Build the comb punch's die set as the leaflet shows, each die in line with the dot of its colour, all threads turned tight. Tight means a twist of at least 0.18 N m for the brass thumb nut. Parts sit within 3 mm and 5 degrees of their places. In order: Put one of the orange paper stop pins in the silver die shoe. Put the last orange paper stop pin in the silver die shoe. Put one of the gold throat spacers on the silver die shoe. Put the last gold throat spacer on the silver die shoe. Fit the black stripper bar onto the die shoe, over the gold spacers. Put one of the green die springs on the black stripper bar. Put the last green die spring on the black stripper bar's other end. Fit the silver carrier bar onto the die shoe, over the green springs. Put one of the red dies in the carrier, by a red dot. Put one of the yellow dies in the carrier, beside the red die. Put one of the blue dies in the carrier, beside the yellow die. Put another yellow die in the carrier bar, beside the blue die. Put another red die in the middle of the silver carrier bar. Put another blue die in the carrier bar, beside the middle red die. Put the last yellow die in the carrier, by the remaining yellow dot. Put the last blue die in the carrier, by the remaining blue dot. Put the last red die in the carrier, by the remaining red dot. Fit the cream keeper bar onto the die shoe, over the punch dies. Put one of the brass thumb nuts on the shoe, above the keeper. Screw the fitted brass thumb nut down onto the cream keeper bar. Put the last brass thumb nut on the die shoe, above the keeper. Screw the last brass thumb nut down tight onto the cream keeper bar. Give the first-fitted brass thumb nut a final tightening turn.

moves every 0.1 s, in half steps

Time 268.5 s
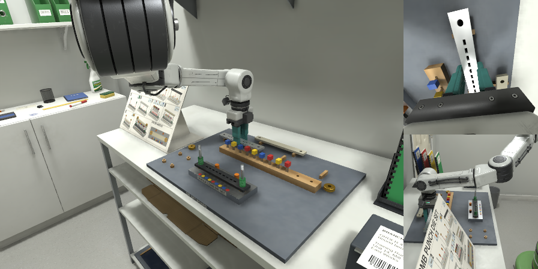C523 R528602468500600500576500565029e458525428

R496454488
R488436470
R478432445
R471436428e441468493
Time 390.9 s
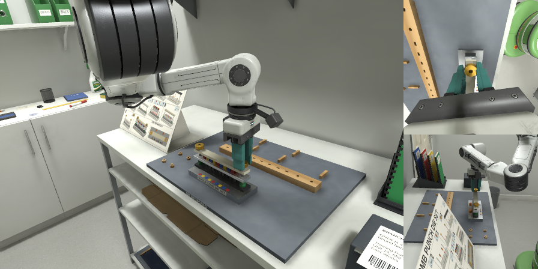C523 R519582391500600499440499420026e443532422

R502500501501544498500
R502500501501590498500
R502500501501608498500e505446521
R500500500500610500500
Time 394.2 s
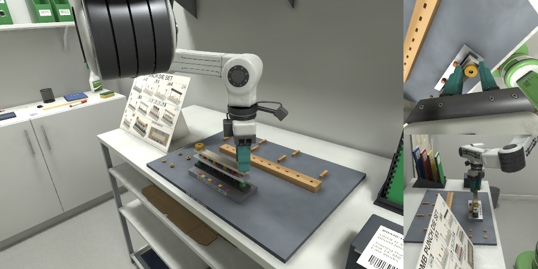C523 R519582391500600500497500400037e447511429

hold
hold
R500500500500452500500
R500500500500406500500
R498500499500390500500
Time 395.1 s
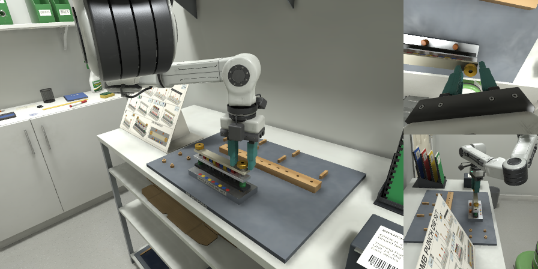C523 R519582391500600499591500459037e443526424

R500500500502388501500
R500500500500388500500
R500500500500388500500e497522490
R500500500500388500500e499496502
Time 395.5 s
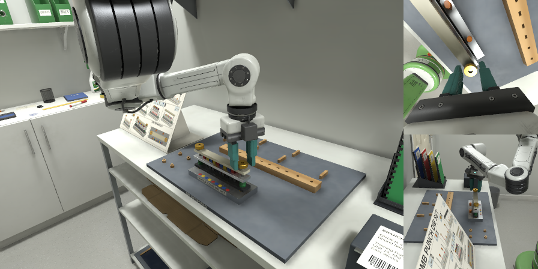C523 R519582391500600500591500540037e442535420

R500500500500388500500e502498501
R500500500500388500500e501496503
R500498500500388500500e502498501
R500498500500388500500e502498501
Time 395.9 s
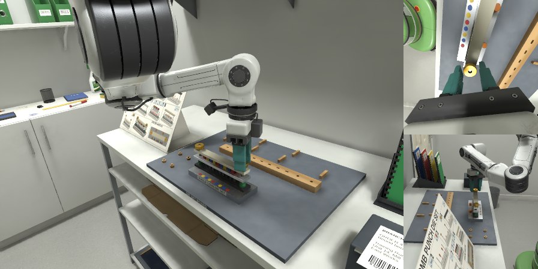C523 R519582392500600500531500595037e442534421

R501500498500388500500e501496503
R500500500500388500500e501502498
R500500500500388500500e501506498
R498500499500388500500e500510496
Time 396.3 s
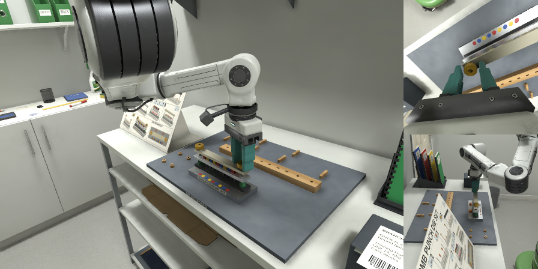C523 R519582392500600500450500587037e443534421

R498498499500388500500e500498500
R501498498498386499500e500500500
R500500500498386499500e498500499
R500500500500388500500e499496502
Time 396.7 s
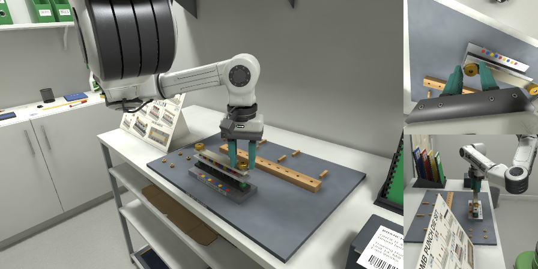C523 R519582391500600500402500521037e442535420

R500498500500388500500e500500500
R500500500500388500500e502498501
R500500500500388500463e500510496
R500500500500388500500
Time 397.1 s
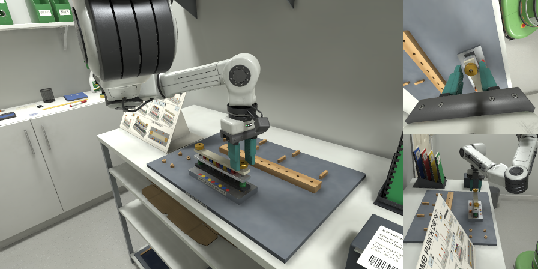C523 R519582392500600500419500441037e443535420

R500500500500402500500
R501500498500480500500e501506496
R502500501501564498500
R500500500500606500500
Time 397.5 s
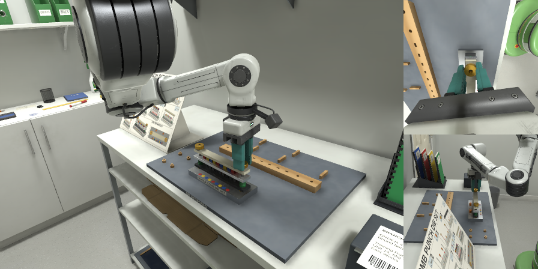C523 R519582391500600500431500428025e442537419

R500500500502614501500e507444528
R500500500500614500500
R502500501500614500500
R500500500500614500500e509446521
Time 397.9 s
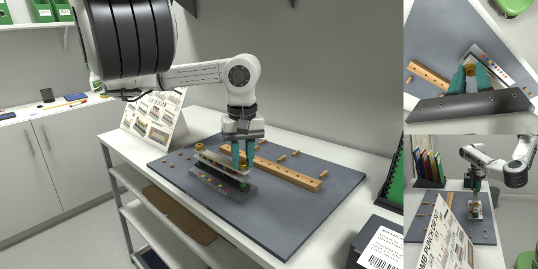C523 R519582391500600500400500504025e443526424

R500500500500612500500
R500500500500612500500
R502500501500612500500e511450517
R502500501500612500500
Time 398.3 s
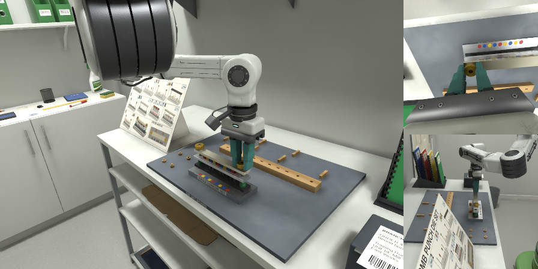C523 R519582391500600500436500577025e445516428

R502500501500612500500e504484506
R502500501500614500500e499498502
R502500501500614500500e496510499
R502500501500612500500
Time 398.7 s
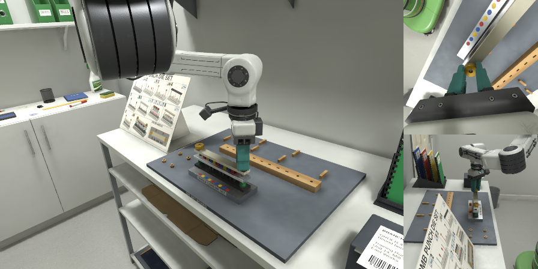C523 R519582391500600500515500599025e446514428

R502500501500612500500e499498502
R502500501500612500500e497500501
R502500501500612500500e498506499
R500500500500612500500e498502499
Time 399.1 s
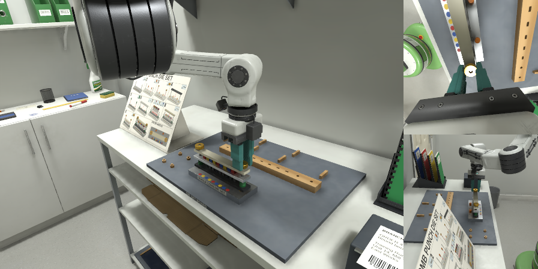C523 R519582391500600500583500555025e446513429

R500500500500612500500e500498500
R500500500500612500500e501490503
R502500501500612500500e504496501
R502500501500612500500e500502500
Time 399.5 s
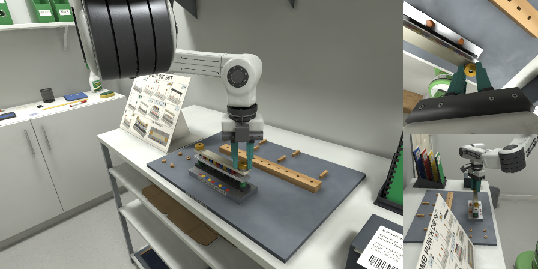C523 R519582391500600500597500475025e446512429

R500500500500612500500e499506497
R500500500500614500500e500498500
R500500500500614500512e502496501
R500500500500612500500e500500500
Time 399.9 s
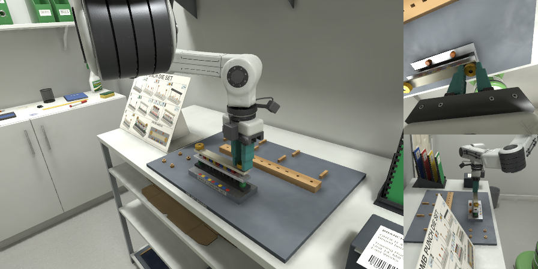C523 R519582391500600500546500411025e446512429

R500500500500604500500e501504498
R500500500500566500500
R500500500500524500500
hold
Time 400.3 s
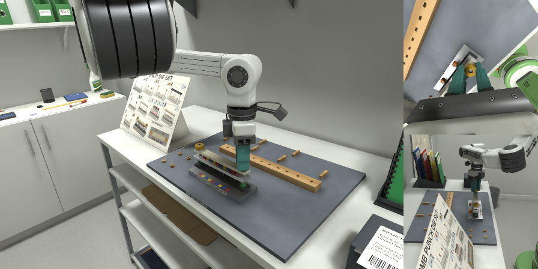C523 R519582391500600500498500400027e446512429

hold
R500498500
hold
hold
hold
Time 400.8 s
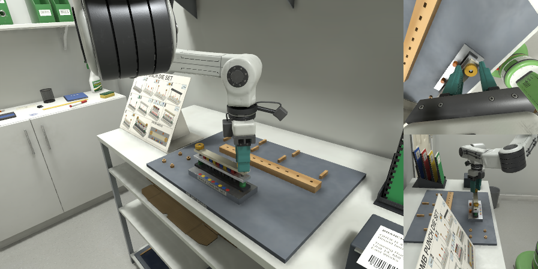C523 R519582391500600500498500400037e446512429

R500500500500454500500
R500500500500408500500
R500500500500390500500e488552485
R501500498500388500500
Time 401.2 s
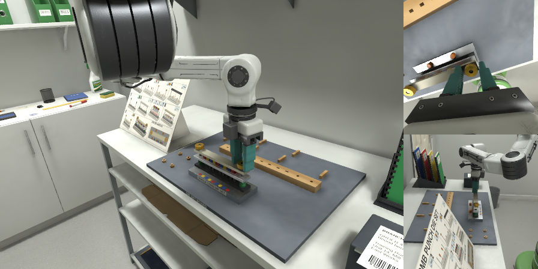C523 R519582391500600500558500419037e444518427

R501500498500386500500
R500500500500388500500
R500500500500388500500
R500498500500388500500
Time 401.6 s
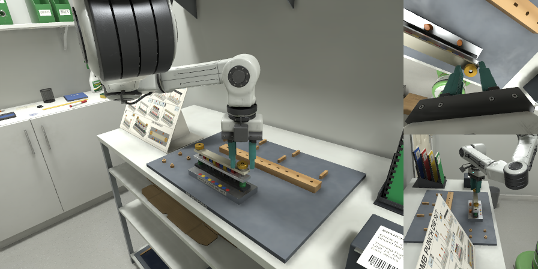C523 R519582391501600500599499489037e443529423

R500500500500388500500
R500500500500388500500e502522490
R500500500499388502500e501498503
R500500500499388502500e504500501
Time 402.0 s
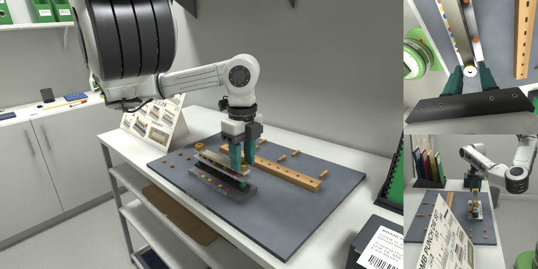C523 R519582392500600500575500567037e442535420

R500500500500388500500e504494501
R501498498502388501500e501500503
R498498499500388500500e503498499
R500500500500388500500e499498502
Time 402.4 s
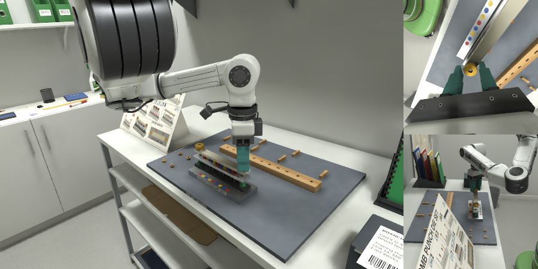C523 R519582391500600500500500600037e442535420

R500500500500388500500e500502500
R500500500500388500500e502498501
R500500500500388500500e500502500
R500500500500388500500e500500500
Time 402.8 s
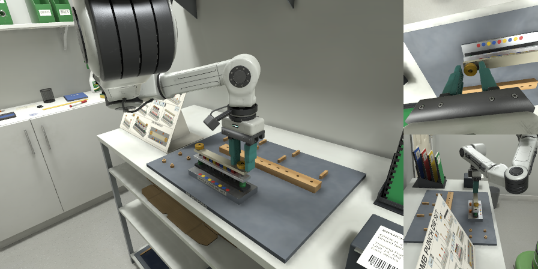C523 R519582391500600500426500567037e443535421

R501500498500388500500e501496503
R500498500500388500500e501504498
R500498500500386500500e499498502
R500500500500386500500e497500501
